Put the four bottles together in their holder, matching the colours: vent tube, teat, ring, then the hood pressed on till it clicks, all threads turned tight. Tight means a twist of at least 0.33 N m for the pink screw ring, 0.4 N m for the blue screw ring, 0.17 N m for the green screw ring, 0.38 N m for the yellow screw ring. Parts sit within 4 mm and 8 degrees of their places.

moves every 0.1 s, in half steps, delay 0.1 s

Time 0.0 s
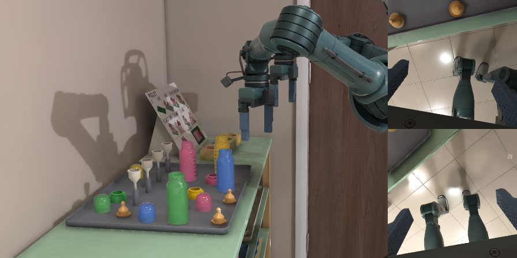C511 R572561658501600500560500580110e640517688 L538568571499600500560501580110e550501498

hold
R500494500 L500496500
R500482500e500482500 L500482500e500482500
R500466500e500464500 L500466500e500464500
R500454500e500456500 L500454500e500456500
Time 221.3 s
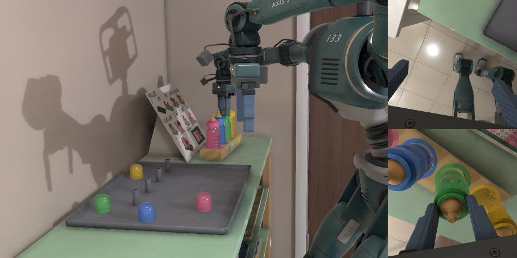C511 R528584753500600500453500588037e586521707 L524549503500600499497500600110e579480454

R500498500500454500508
R500496500500410500500
R501496502500388500500
R500498500500386500500
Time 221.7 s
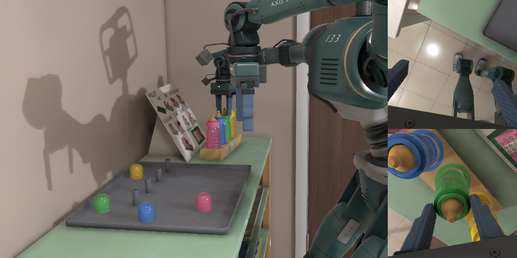C511 R527583753500600500425500567045e587521707 L524548503500600499497501600110e579480454

R500500500500384500500
R500502500500392500500
R500510500500434500500
R500518500
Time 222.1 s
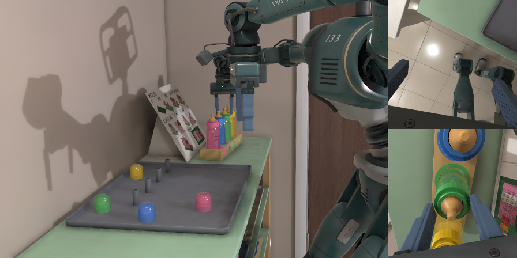C511 R528583753501600500401501489045e586521707 L524548503500600499497501600110e579480454

R501516502500496500500
hold
hold
hold
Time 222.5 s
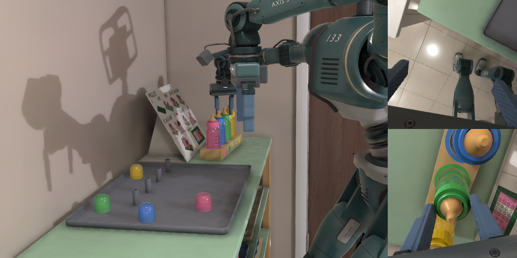C511 R528584753500600500402500478045e586521707 L524549503500600500497500600110e579480454

R500516500
hold
hold
Re502514499 Le500500500
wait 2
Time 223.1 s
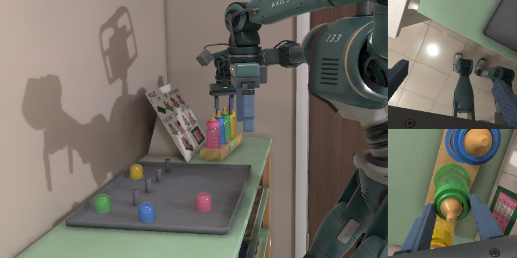C511 R528584753500600500402500478045e586522707 L524549503500600500497500600110e579480454

Re499516498 L499500503e500500500
hold
Re497516499
Re499520496
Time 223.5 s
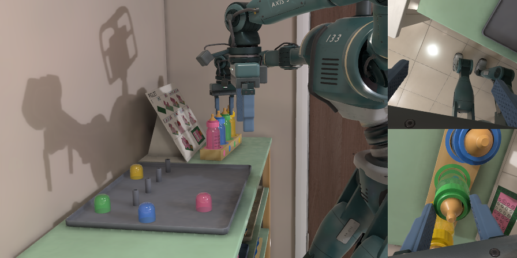C511 R528584753500600500402500478045e587524707 L524549503500600499497500600110e579480454

hold
Re499520496
hold
Re495522498
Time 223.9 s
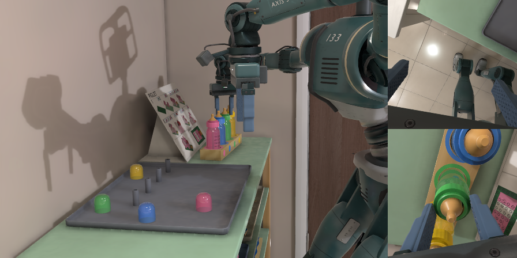C511 R528584753500600500402500478045e586527707 L524549503500600499497501600110e579480454

R500516500499502498484e494526496
R500520500499506498500e498520494
R500524500500510500500e499514498
R500528500499514498500
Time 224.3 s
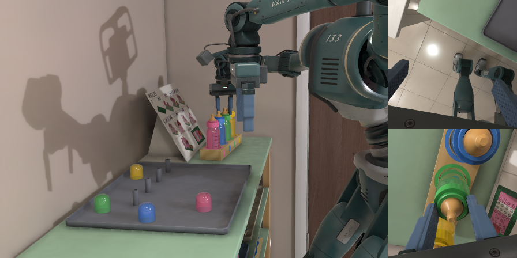C511 R528584753500600500402500480038e586531706 L524548503500600500497500600110e579480454

R500532500497516499500
R500534500497522499500
R499534498499530498500
R497534499497534499490
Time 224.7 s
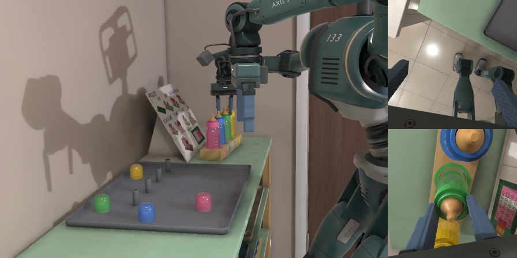C511 R528584753500600501400500493037e586531706 L524549502500600500497500600110e579480454

R497534499497536499500
R499534498497536499500
R499534498497536499500
R497534499496536500500
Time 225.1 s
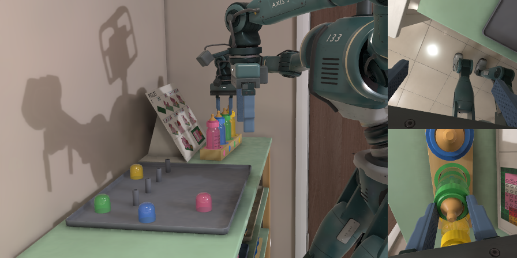C511 R528584753500600502402499518037e586531706 L524549502500600500497500600110e579480454

R497534499496536500500
R499534498497536499500
R499534498497536499500
R499534498497536499500
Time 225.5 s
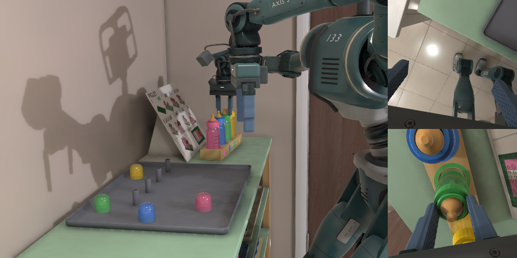C511 R528583753500600501409499542037e586531706 L524549503500600500497500600110e579480454

R497534499497540499500
R497534499497562499500
R497534499497582499500
R497534499497564499500
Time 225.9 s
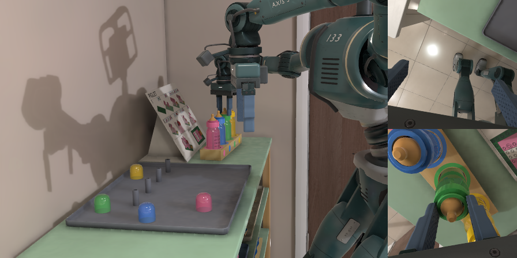C511 R528584753500600501431499572037e586532706 L524549503500600500497500600110e579480454

R499534496499534498500
R496534495499518498500
R497534497499516498500
R496534495499516498500
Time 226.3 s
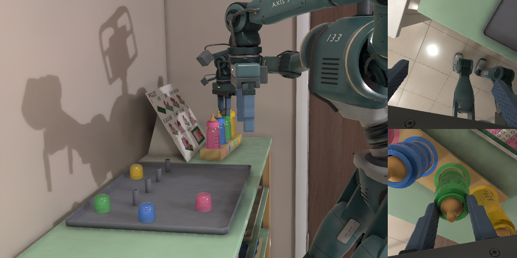C511 R528583753500600502450499587037e586532706 L524549503500600500497500600110e579480454

R498534494499514498500
R498534494499514498500
R496534495499516498500
R496534495499516498500
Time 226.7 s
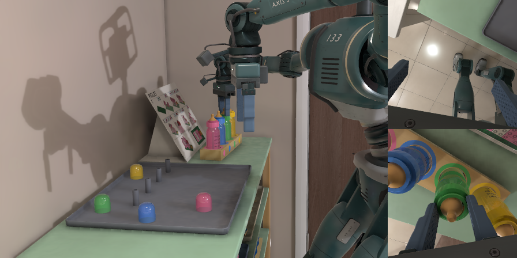C511 R527583752501600503458497591037e587531706 L524549503500600500497500600110e579480454

R498534494499516498500
R498534494500516500500
R496534495502516499500
R495534493502526499500
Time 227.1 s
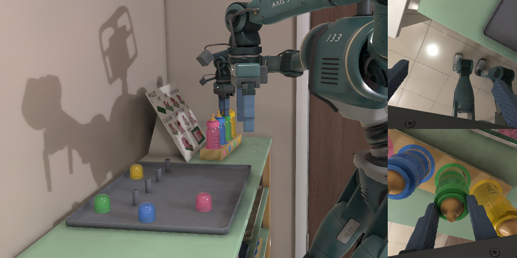C511 R527583752501600505467496594037e588531707 L524549503500600500497500600110e579480454

R495534491502534499500
R495534493502528499500
R495534493502520499500
R497506503500498500500
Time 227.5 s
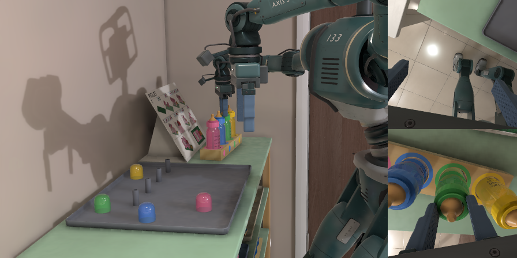C511 R527583751502600508485492599037e589530707 L524549503500600500497500600110e579480454

R498506505497492499500
R500506504
hold
hold
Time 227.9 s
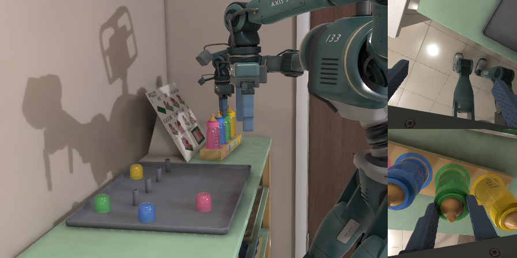C511 R527583751502600507482493598037e588530707 L524549503500600499497501600110e579480454

R500520500500504500500
R500532500500508500500
R500534500500512500500
R498534501499514498500
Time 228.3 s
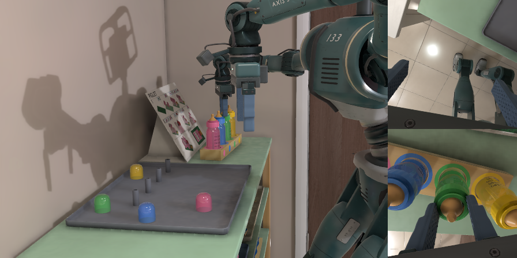C511 R527583751501600507485493599037e589530707 L524549502500600500497500600110e579480454

R498534501499510498500
hold
hold
hold
R498538501499506498500
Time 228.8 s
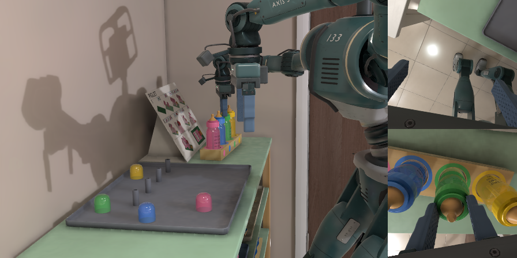C511 R527583751502600507490493599037e588531707 L524549503500600500497500600110e579480454

R498542501499508498500
R498544501501512497500
R497546499501518497500
R498546501499522498500
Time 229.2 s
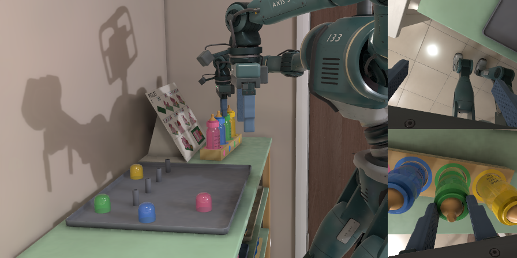C511 R527583751502600507494493600037e588531707 L524549502500600500497500600110e579480454

R498546501499520498500
R499546498500514496500
R499546498500508496500
hold
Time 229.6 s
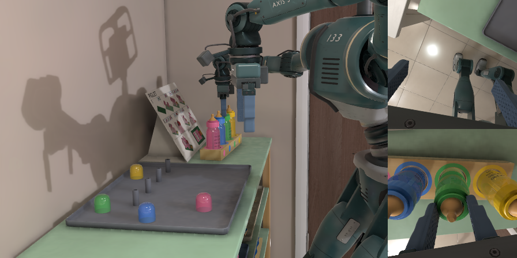C511 R527583751502600507504493600037e587531706 L524549502500600500497500600110e579480454

hold
R502524506492504501500
R504506511487502505513
R503498507489502504500
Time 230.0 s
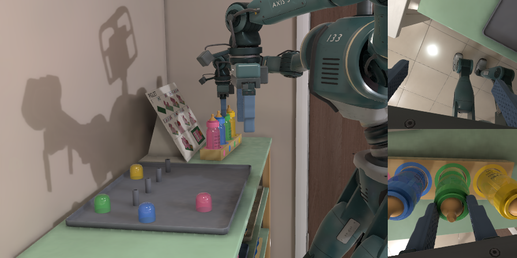C511 R527583752501600505506495600037e587531706 L524549503500600500497500600110e579480454

R500488500496502501522
R499462498
R498444494500500500500
R489444466500492500500
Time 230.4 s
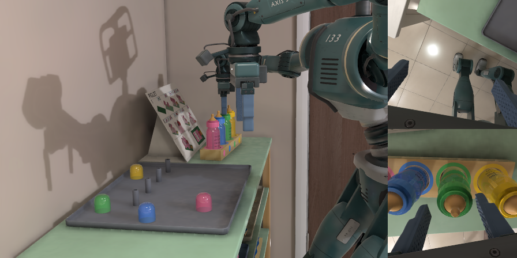C511 R527580753500600500506500600060e586530706 L524548503500600499497501600110e579480454

R476454432500484500500
R467474408500474500500
R464494400499466498500
R463502394497460499500
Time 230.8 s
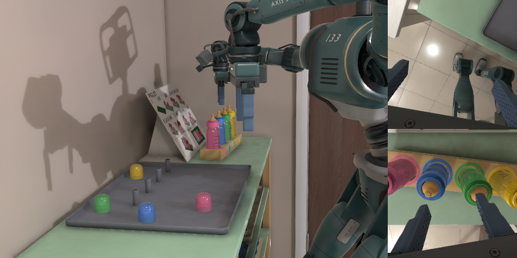C511 R523570740500600501495499600060e590526708 L524548503500600499497501600110e579480454

R463504394498460501500
R462502395498462501500
R459502394498462501500
R462508395500462500500
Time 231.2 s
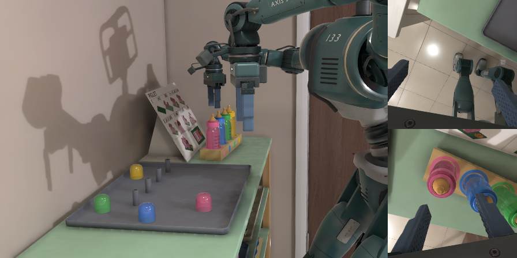C511 R515570717500600500466500594060e588529707 L524548503500600499497501600110e579480454

R463512398500464500500
R462518397498466501500e453536479
R463524398500468500500e453530477
R464528400500468500500e449532473
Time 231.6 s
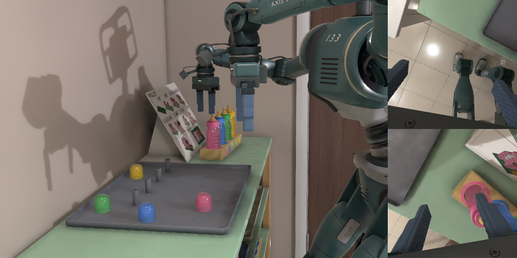C511 R507572694500600500441500581060e579538703 L524549503500600499497501600110e579480454

R463528398498468501500e448526471
R464530400498472501500e447522467
R464530402500474500500
R466530400500474500500
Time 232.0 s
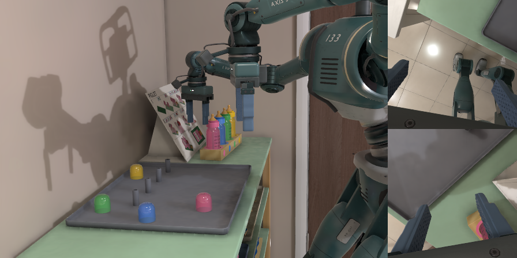C511 R500579672500600500424500565060e568543696 L524548503500600499497501600110e579480454

R464530400500474500500
R464530402500478500500
R463530398500480500500
R464528400498482501500
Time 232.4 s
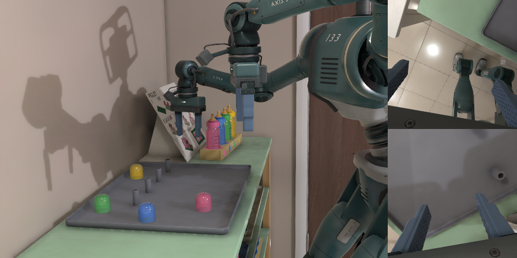C511 R492585650500600500413500549060e555550685 L524549503500600499497501600110e579480454

R466528400498484501500
R466530400500486500500
R463530398501488502500
R464530400501492502500
